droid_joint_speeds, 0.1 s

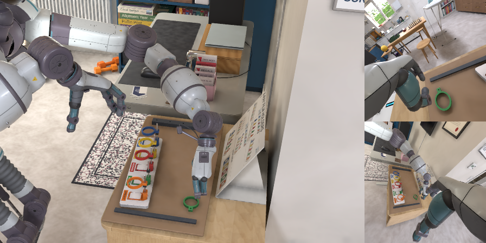R joints 82 91 -30 130 111 -74 -2, 476 -341 524, 0 0 -100, 72 70 0, 119, tips 21 -14 152, 30 130 154, 6 130 155. L joints 104 14 -104 67 -62 43 129, 778 -143 98, -1 -1 -100, -3 100 -1, 12, tips 25 -35 133, 26 -81 135, 9 -54 93. Torso joints 471. Camera 739 -1412 1230, -2 84 -55, 100 4 3

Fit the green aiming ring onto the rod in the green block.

[0.00, 0.00, 0.00, 0.01, 0.00, 0.00, 0.01, 0.00, 0.000, 0.000, 0.000, 0.000, 0.000, 0.000, 0.000, 0.000, 0.000, -0.15, -0.06, -0.01, -0.15, -0.01, -0.07, -0.06, 0.90, 0.000, 0.000, 0.000, 0.000, 0.000, 0.000, 0.000, 0.000, 0.000, 0.000]
